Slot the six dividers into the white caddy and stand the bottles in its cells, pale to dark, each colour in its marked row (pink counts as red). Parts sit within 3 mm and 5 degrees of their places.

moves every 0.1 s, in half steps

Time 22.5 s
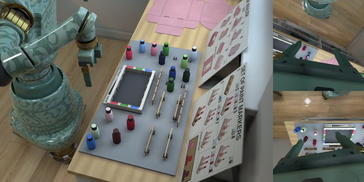C547 R459687439499600500505500600110e399648403 L447672554500600500505500600110e446612626

hold
B501500499
B504498497
R500500500 L500500500 B507496494
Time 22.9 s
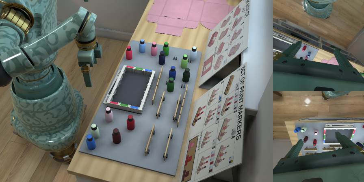C547 R460687438499600500506500600110e399648403 L448672553500600500506500600110e447612625

B510495491
B514494488
B517492485
B519491483
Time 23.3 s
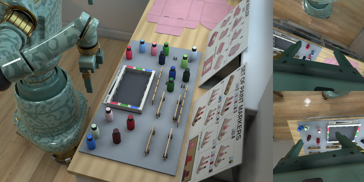C547 R462687431499600500510500599110e400648398 L455672545500600500510500600110e456612619

B521490481
B523489480
B524488479
B524488479
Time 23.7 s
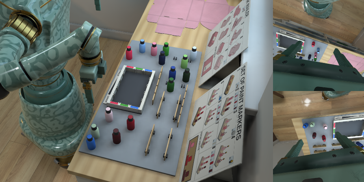C547 R465687419499600500516500599110e401648390 L465672534500600500516500599110e470612607

B524488479
B524488479
B523489480
B521490481
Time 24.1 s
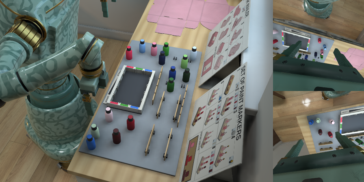C547 R467687406499600500523500597110e401648382 L474672521500600500522500598110e484612594

R499498501 B519491483
B516492486
B513494488
B510495491
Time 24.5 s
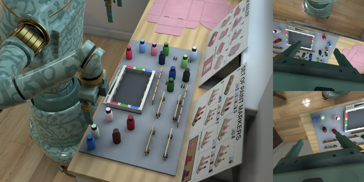C547 R468687398499600501527500596110e401648376 L480672513500600501526500596110e494612584

B508497494
hold
hold
hold
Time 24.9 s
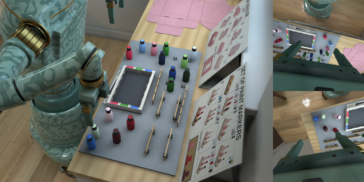C547 R468687397499600500527500596110e401648375 L481672511500600500527500596110e496612582

hold
hold
hold
hold
E503501
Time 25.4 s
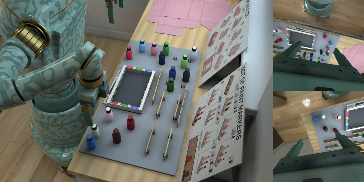C547 R468687397499600500527500596110e401648375 L481672511500600500527500596110e496612582

E522507
E551516
E580525
E593528
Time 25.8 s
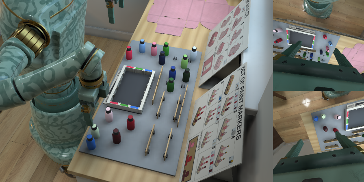C547 R468687397499600500527500596110e401648375 L481672511500600500527500596110e496612582

E585526
E557517
hold
hold
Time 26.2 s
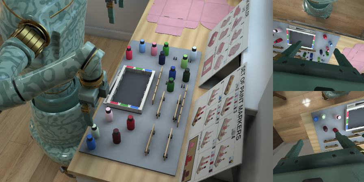C547 R468687397499600500527500596110e401648375 L481672511500600500527500596110e496612582

hold
hold
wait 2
L511512490500514500460
L526524478500528500460
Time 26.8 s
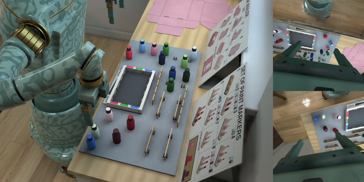C547 R468687397499600500527500596110e401648375 L482673510500600500531500595110e497613581

L541536467500542500460
L551544459498552501460
L554550456498556501466
L554550456499556498500
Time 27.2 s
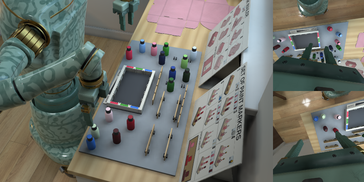C547 R468687397499600500527500596110e401648375 L492683502499600500563500577036e507626573

L554550456499556498500
L556548455497556499500
L556550455497556499500
L554550456499556498500
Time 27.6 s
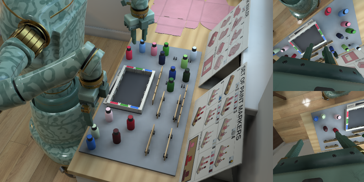C547 R468687397499600500527500596110e401648375 L505694492499600501590501544036e513641564

L554550456499556496500e511574460
L556550455497556497500e507578459
L556554455497556499500e501576455
L553558458499554498500
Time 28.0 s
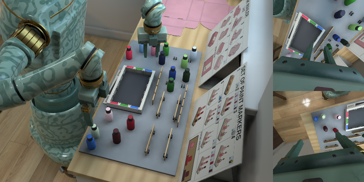C547 R468687397499600500527500596110e401648375 L517706482499600500600501502036e514658554

L543558466499544498500
L531554474497532499500
L516544486497518497500
L507534495
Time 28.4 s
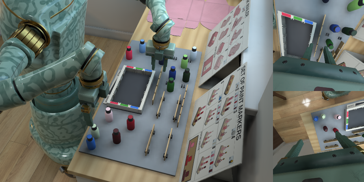C547 R468687397499600500527500596110e401648375 L524718476500600500597500476036e512669547

L502522499499502498500
L500512500
L498506501
L500502500
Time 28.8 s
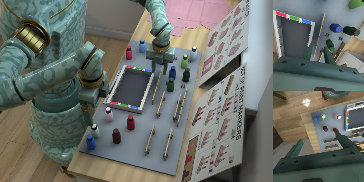C547 R468687397499600500527500596110e401648375 L524722476500600500597500475036e512672547

L500500500
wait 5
L498498501
hold
hold
L498512501500500500488
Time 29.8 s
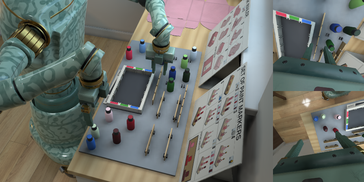C547 R468687397499600500527500596110e401648375 L524722476500600500597500475036e512672547

L496528499
L496550499
L497568499
L498560501
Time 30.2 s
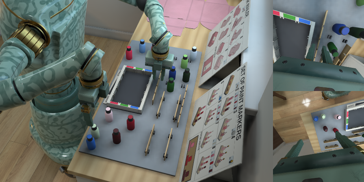C547 R468687397499600500527500596110e401648375 L524732476500600500597500475024e511679547

L498544501
L500528500
L498518501
L500510500
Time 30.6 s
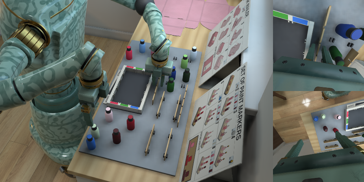C547 R468687397499600500527500596110e401648375 L524740476500600500597500475024e510683547

L500506500
hold
hold
hold
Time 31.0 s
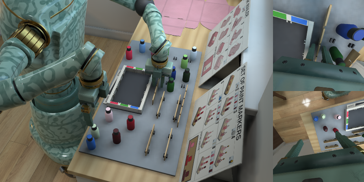C547 R468687397499600500527500596110e401648375 L524741476500600500597500475024e509684547

R498498501500500500460 L498498501500500500476
R503500503500498500460 L498496501
R522504514499488498460 L499484503
R543510527499476496466 L499470503
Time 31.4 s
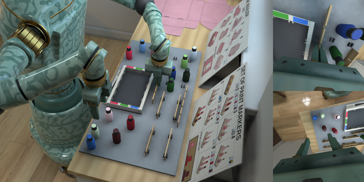C547 R471688399500600500521500598046e403647375 L524739476500600500597500475003e510683547

R566516543498462494500 L498458501
R584520553500452494500 L494448500
R593522559502448493500 L485444499
R593524561501448491500 L478446499
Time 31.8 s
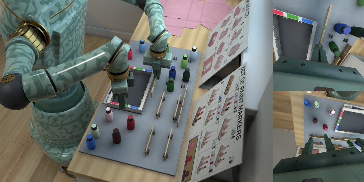C547 R490692410504600501485500599036e420643378 L521727476501600500597499475003e511676548

R591522559501450491500 L467454497
R589522560504450492500 L457462498
R591522559504448492500 L450472496500502500500
R591522559503448490500 L446482496
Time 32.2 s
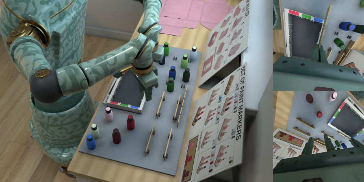C547 R510698423507600505448499586036e440645385 L512720475501600500597499475003e512670547

R591522559506448492500 L444490496501502502500e497496492
R589522560506448492500 L444498496501502502500
R589524560506448492500 L441504495
R588528558504450494500 L444510496500502500500
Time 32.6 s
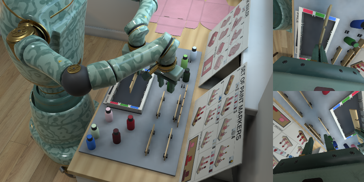C547 R530703436508599513419499559036e458652397 L499720474501600500596499474003e512669545

R586534557504452494500 L447518495
R580542555506454494500 L454528497
R561550542505464496500 L470534498
R539554527501478497500 L485532499
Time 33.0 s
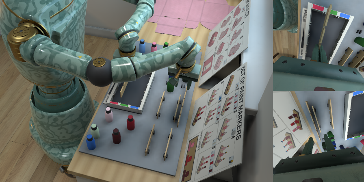C547 R545713447505598519405499532036e472661415 L491727473500600500596500473003e510672543

R519548512501488497500 L494526500500502500500
R506538504 L497520499
R500524500 L497514499
R500514500 L498506501
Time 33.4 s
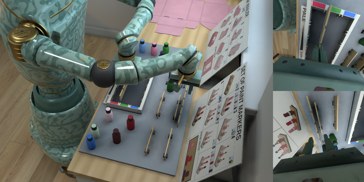C547 R547720448505598519404500528036e474666419 L491731473501600500596500472003e510676543

R500506500 L499502503
hold
R497500499 L500500500
hold
